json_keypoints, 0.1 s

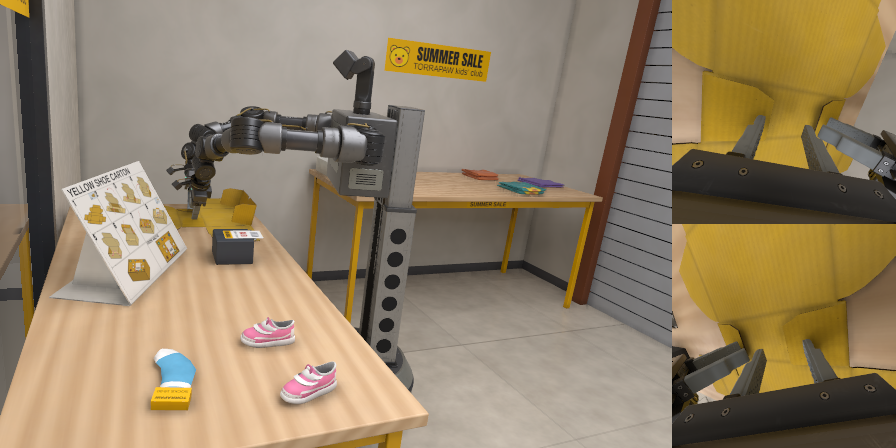R 656 -117 38, -3 48 -88, 21 -86 -47, 52. L 634 -25 39, 19 -44 -88, 20 -86 47, 52. Base. Camera 420 1877 550, -16 -95 -27, -99 14 9
{"right": {"points": [659.2, -174.3, 143.4, 648.4, -86.3, 54.9, 663.5, -147.8, 21.1]}, "left": {"points": [611.0, 27.6, 144.1, 641.3, -55.5, 55.4, 626.7, 6.1, 21.7]}, "base": [0.0, 0.0, 0.000]}

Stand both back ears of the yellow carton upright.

{"right": {"points": [660.2, -174.8, 142.2, 649.4, -86.7, 53.8, 664.5, -148.2, 19.9]}, "left": {"points": [610.9, 27.5, 141.6, 641.2, -55.8, 53.1, 626.6, 5.8, 19.2]}}
